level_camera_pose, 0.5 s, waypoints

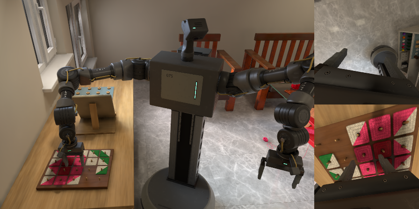R -402 885 902, 0 100 0, -100 0 -4, 68. L 464 718 654, 0 100 0, -93 0 36, 110. Base. Camera 947, 1 51 86, 100 -1 0
R400721475500600500400500496068 L616679414500600500407500536110 B500500500

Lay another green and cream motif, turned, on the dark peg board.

R367717515500600500400500494068
